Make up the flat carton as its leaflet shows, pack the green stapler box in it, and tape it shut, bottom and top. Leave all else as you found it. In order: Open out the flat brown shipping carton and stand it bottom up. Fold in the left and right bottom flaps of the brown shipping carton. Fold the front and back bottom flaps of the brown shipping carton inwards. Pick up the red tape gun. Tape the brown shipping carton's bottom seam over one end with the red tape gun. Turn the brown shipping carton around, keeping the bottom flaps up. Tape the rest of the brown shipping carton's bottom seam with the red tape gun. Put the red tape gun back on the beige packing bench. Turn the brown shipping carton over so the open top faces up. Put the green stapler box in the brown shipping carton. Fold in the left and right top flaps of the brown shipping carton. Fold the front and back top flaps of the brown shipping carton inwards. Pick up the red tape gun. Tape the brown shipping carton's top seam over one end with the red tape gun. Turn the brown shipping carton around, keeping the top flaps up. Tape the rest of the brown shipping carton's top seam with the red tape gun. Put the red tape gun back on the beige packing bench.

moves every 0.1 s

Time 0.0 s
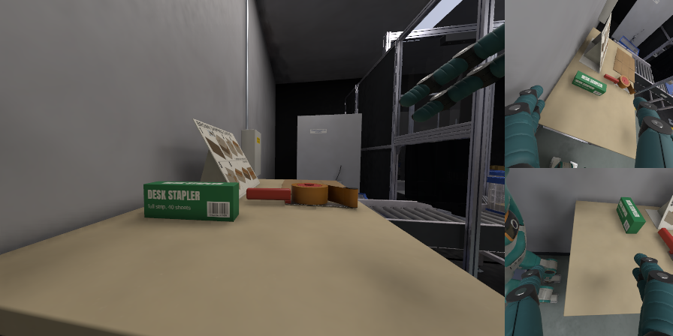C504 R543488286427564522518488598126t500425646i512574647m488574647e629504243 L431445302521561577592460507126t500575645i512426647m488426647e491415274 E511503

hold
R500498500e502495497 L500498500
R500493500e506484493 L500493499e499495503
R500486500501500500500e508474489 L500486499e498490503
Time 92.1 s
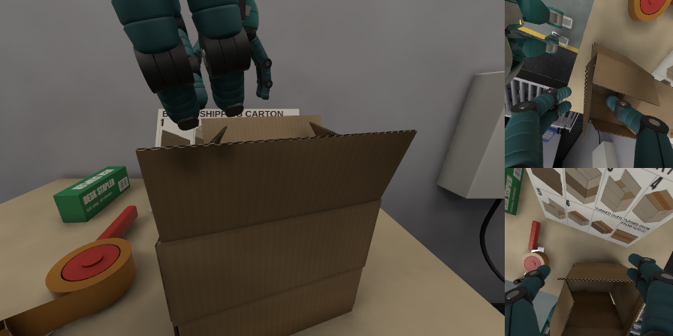C521 R488498346492598516592500540114t500434645i512565647m488565647e543456283 L490499281523597508467500594051t500535645i512467646m488466646e403442271 E500520

hold
L498500497498493499500
R500501500 L497501494497485499500
R500502499 L497501494496482499500
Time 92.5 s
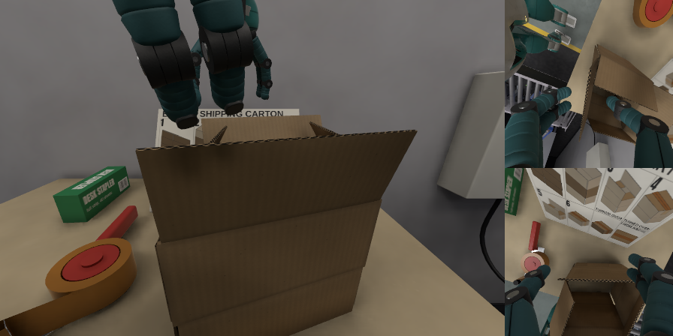C521 R488498346492598516592500540114t500434645i512565647m488565647e543456283 L490499280523597508458503591051t500535645i512467646m488466646e402441270 E500520

R500503499500499500500 L497501495496482498500
R500504499 L497502496496482498500
R499504499 L497502497496482499500
R499505499 L498503498495482499500
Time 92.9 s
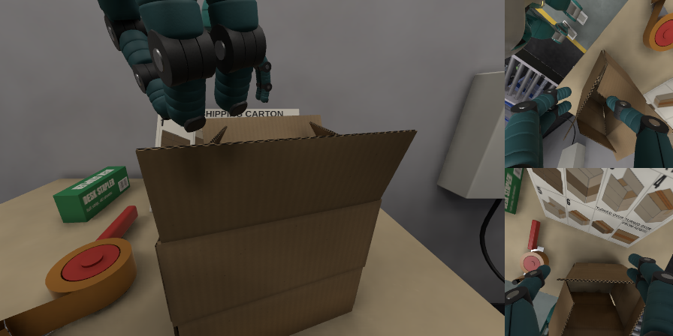C521 R488500345492598516591500541114t500434645i512565647m488565647e544457284 L489500278523597509435509576051t500535645i512467646m488466646e401440269 E500520

R500506499 L499503499495483498500
R501509499 L500505500496484498500
R500511498 L500509500497487499500
R500514498 L501515501498493500500
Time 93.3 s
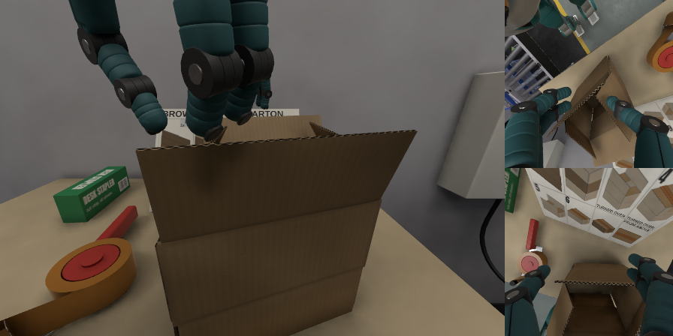C521 R488503345492598516591501541114t500434645i512565647m488565647e546459284 L488502278523597508420514558051t500535645i512467646m488466646e401440269 E500520

R501516498 L501519504e502506504
R502516497 L502520507
R502512495 L502518509
R503507494500502500500 L502512510500501500500
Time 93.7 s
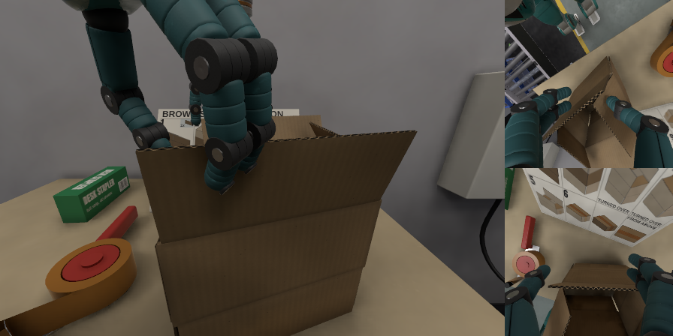C521 R488509343492598516591500541114t500434645i512565647m488565647e549463285 L489510281523597507419515556051t500535645i512467646m488466646e402444271 E500520

R505503493500503500500 L501507511501503500500
R508499493500505500500 L500503511501506500500
R511498494500508500500 L498501510500508500500
R511498494500509500500 L497500511500510500500
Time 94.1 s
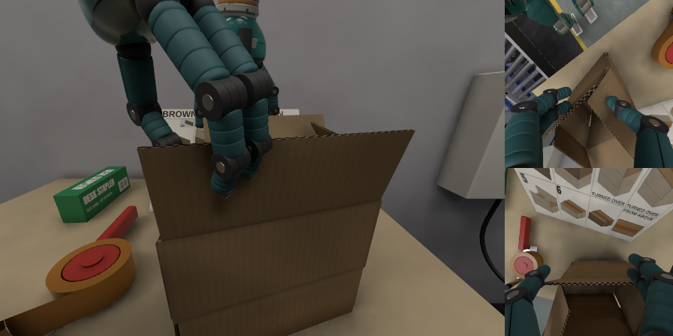C521 R491510340494598517594500533114t500434645i512565647m488565646e554463286 L489512285523597506423514562051t500535645i512467646m488466646e402447272 E500520

R510498493499509500500 L497500511501512500500
R508499493499508500500 L497501511502514500500
R507499493500507500500 L496501510502516500500
R506500493500506500500 L496501510502515500500m500502500
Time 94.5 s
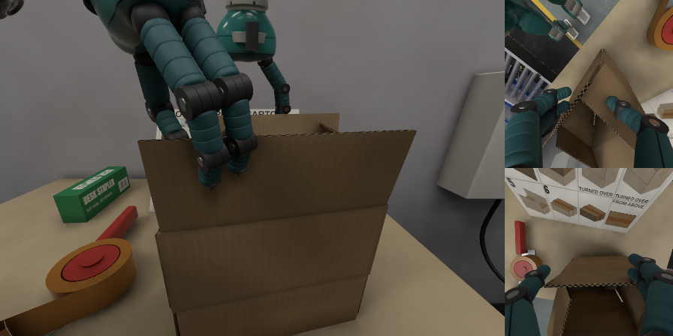C521 R495509337496598518598500522114t500434645i512565647m488566646e559463286 L488512289524597503438513577052t500535645i512467646m488464647e401449272 E500520

R506500494500506500500m500499501 L497501509502513501500m500503500
R504500495500505501500 L498501507502510501500m500504500
R503500496500504501500 L499501505501507500500
L499501503m500506500
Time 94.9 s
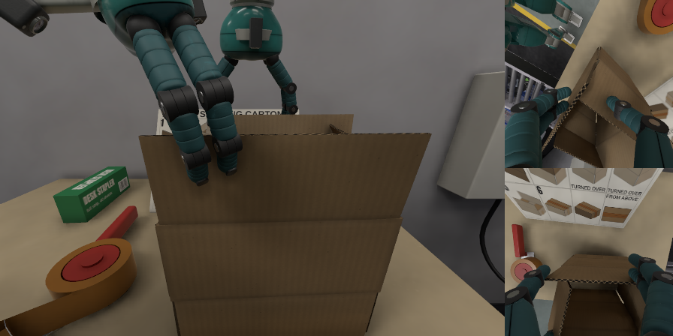C521 R497509335497598518599500515116t500433645i512565647m488567646e562463286 L487512292524597501451511586053t500535645i512467646m488463647e401451273 E500520

Rm500497501
Rm500496501 Lm500507499
Lm500508499
R499500499m500496501 Lm500509499
R497500499m500496501 L503502502501501500500
R496500498t500501501m500495501 L506503503501503500500m500509499
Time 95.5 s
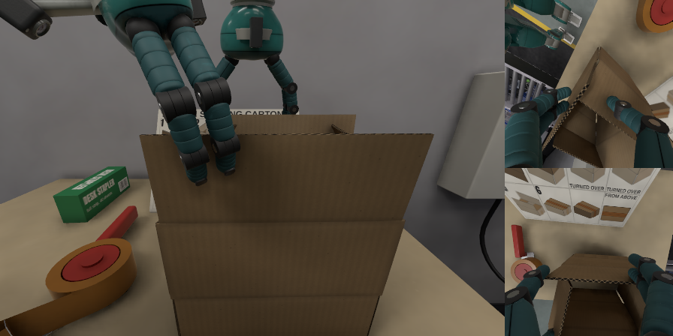C521 R497509335497598518599500514116t500433645i512565647m488567646e562463286 L487513293525597501453511587053t500535645i512467646m488464647e401451273 E500520

R495500498500501500500 L507505503501504500500m500509499
R495500499t500501500 L507505503501504501500
R495500499 L508505502501504501500
R495500499m500496501 L508505502501504500500t500499501m500507500
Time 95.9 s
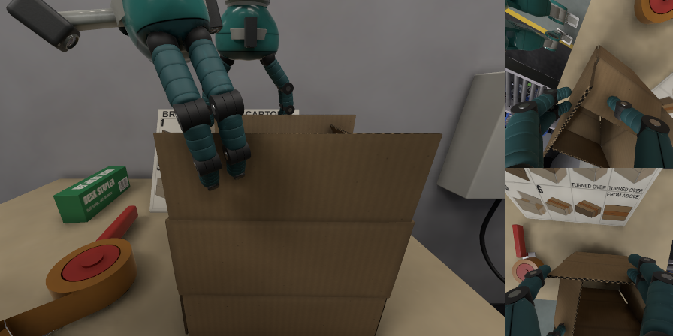C521 R496509335497598518599500514114t500434646i512565647m488565646e560463286 L490514293524597501458509590052t500536645i512467646m488467646e404452275 E500520

R494500499 L508505503501504500500
R494500499500501500500t500499500 L507505503501503500500m500506500
L505504502501502500500t500498500
hold
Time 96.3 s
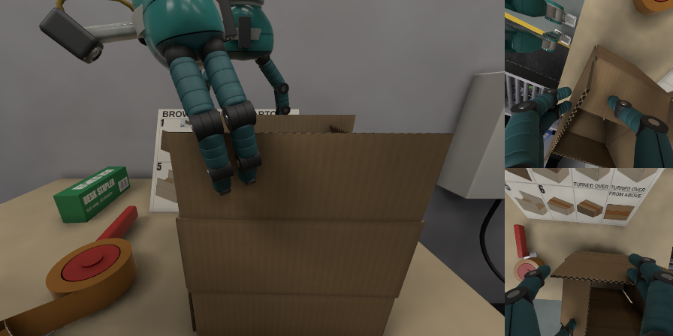C521 R494509334498598518599500513114t500434645i512565647m488565647e559463286 L492515294524597501463508593052t500536646i512467646m488467647e406453276 E500520

Lt500497499m500505499
hold
L502502500500501500500t500497499
R499499499 L503504503501506500500
R499499498 L505507505502512500500t500497500m500504500
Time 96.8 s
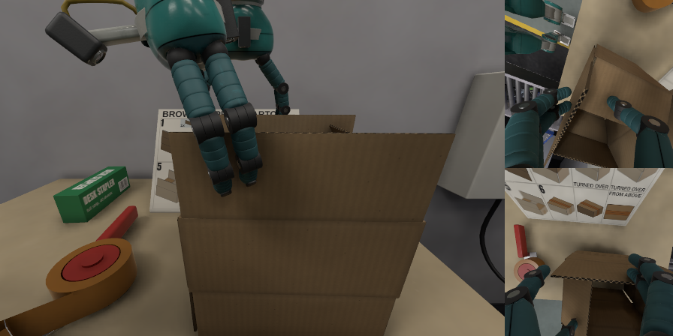C521 R494509334498598518599500513114t500433645i512565647m488565647e559463286 L492516295524597501467507594051t500535645i512467646m488467646e407454276 E500520

L506509505503515500500
L506511504503514500500
L505513503502511500500
L505515502501508499500t500501500
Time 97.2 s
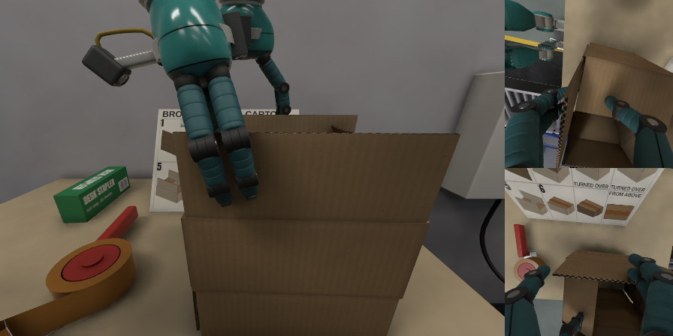C521 R494509334498598518599500514115t500433645i512565647m488566646e559463286 L494519296524597500486503599048t500532645i512467646m488466647e408457278 E500520

L504515501501505499500t500502500e503505503
L502515500501503500500t500503500
R499500499 L501513499
L500512499t500504501
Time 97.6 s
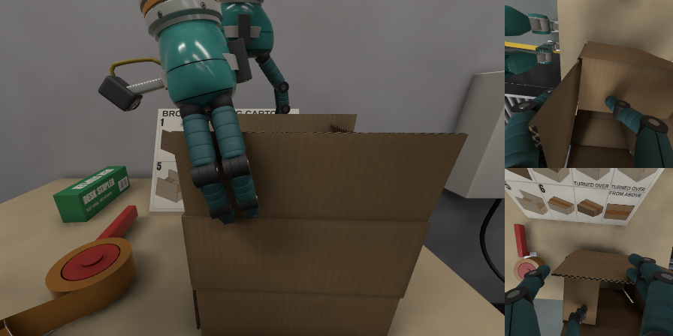C521 R494508334498598518599500514114t500433645i512565647m488564647e559462286 L495524296524597500491502600049t500533645i512467646m488467647e409458279 E500520

Rm500497501 L500509499
Lt500503501
Lt500503501m500503499
R499500500
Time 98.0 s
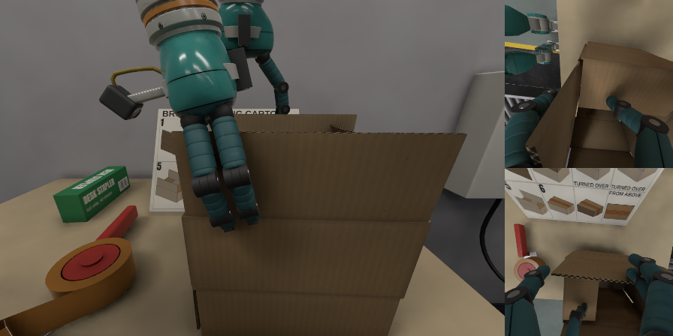C520 R494508334498598518599500513114t500433645i512565647m488564647e559462286 L495525296524597501491501600049t500534645i512467646m488468647e409459279 E500520

R499498501t500496500i500504500m500502501 Lt500503501i500499500m500502499
R499489506t500490499i500512498m500510500
R502478511499501501500t500483494i500520493m500524492 Lm500501500
R513471504495505500500t500478488i500525487m500534482 Li500499501
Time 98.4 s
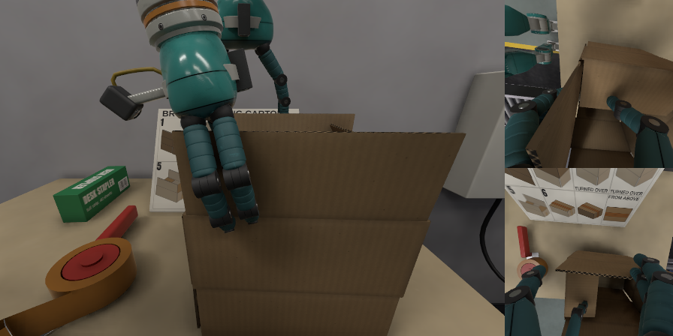C521 R494504336497599517599501513126t500424644i512575645m488574646e557460286 L495525296524597501491501600050t500535646i512466646m488469646e409459279 E500520

R525472492492508499500t500474482i500527484m500536476 Lm500500501
R534485482492509500500t500479485m500520485 Lm500499501
R537502476492507500500m500507494e540498496
R530519472493506500500t500496496e539505496 Li500501500m500499500
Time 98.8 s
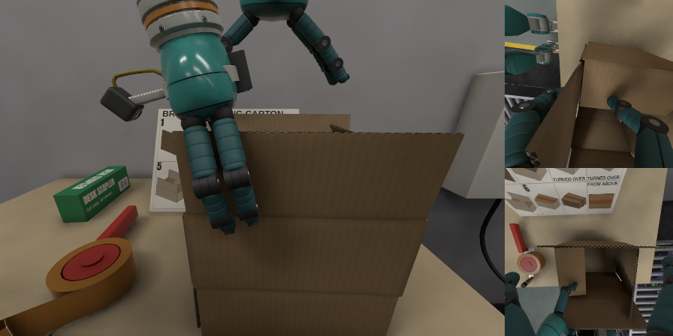C520 R507498329499600506600501502126t500399627i512601630m488604627e568456285 L495526296524597501491501600052t500535646i512465647m488468647e409459279 E500520

R517527471494505500500m500499501 Lm500499500
R505533478t500500499 Lm500498500
R499532489 Li500501499
R497530496 Lt500501500
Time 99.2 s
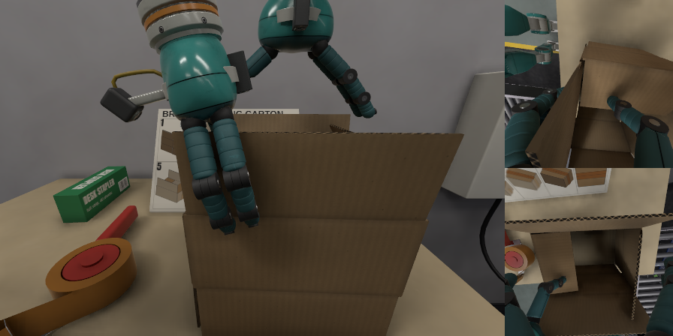C521 R511510320499600501600501497126t500398626i512602629m488603628e577463284 L495526296524597501491501600052t500536646i512466647m488467647e409459279 E500520

R497526499
R497523501
R499521501
R500520501 Lt500500501
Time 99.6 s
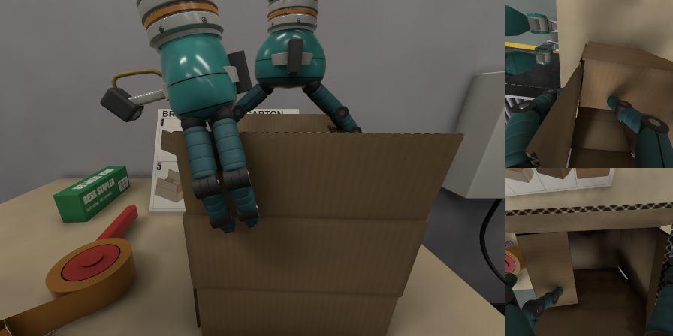C521 R510520319499600501600501497126t500398626i512602629m488603628e577468284 L495526296524597501491501600052t500536646i512467646m488466647e409459279 E500520

R500520500 Lm500499499
R500518500m500499500
R500516500500500500500i500499500 Lt500500499
R501515501m500498502 Lt500500499
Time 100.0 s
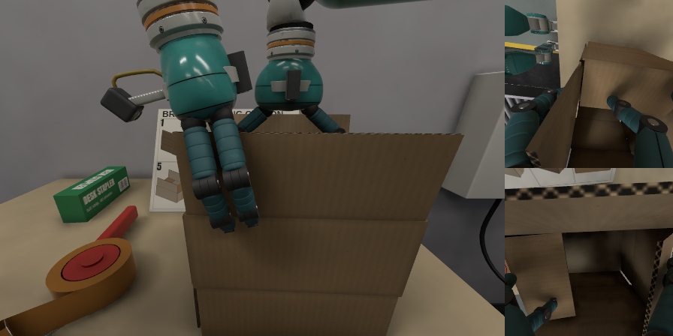C520 R511527319500600501600500497126t500398626i512604628m488603628e577471284 L495526296524597501491501600052t500535646i512467646m488465646e409459279 E500520

R501515501i500498501m500499501
R501516500 Li500499500m500501500
R501516500m500497502
R501513501 Lt500499500i500501500m500500501
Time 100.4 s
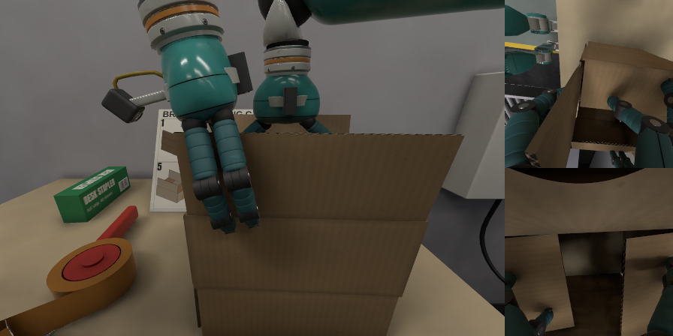C520 R510531320502600501600498497126t500398625i512602629m488603628e576473285 L495526296524597501491501600053t500536645i512466646m488466646e409459279 E500520

Rm500497502 Lt500496500i500503500m500502501
Lt500494500i500504500m500503500
R502508500499500501500 Li500504500
R502508500i500501499 Li500503500m500503500
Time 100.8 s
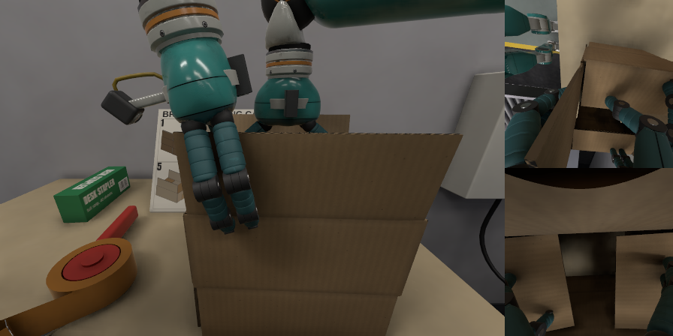C520 R510531320500600501600500497126t500398625i512601630m488602629e577474284 L495526296524597500491502600046t500532645i512469646m488468646e409459279 E500520

L500498500i500503500
Ri500502498 L497482499t500501500i500499500m500499500
Rt500501501 L494464497500501500500t500507500i500493500m500494500
Ri500503498 L494453496501505501500t500511500i500488500m500490500
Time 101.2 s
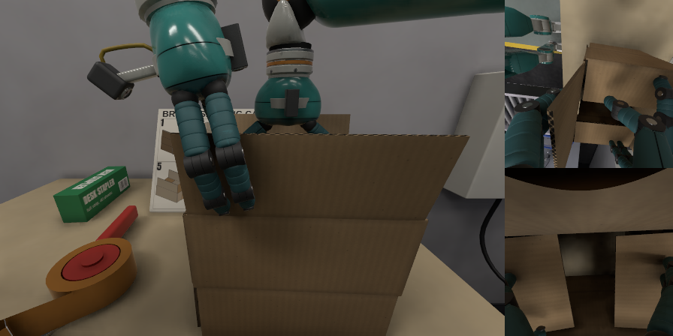C520 R510531320500600501600500497126t500397625i512601630m488602629e577474284 L494519295524597500492502600046t500532645i512470646m488468646e407455278 E500520

L497453494503510503500t500510500
Ri500503498m500499501 L499459493505517506500
Ri500501499 L501469492507523508500
Rm500499501 L503482491508526508500
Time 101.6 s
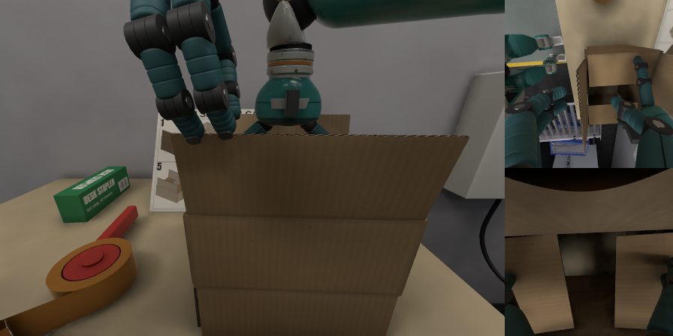C520 R510531320499600501600501497126t500397625i512604627m488603628e577474284 L493501292518598503515495599064t500541645i512460646m488460647e410446276 E500520

Rt500502501i500499500m500499501 L505492490509528509500
L508497490509529509500
Ri500499500 L510498489509529509500
L511499489509529509500
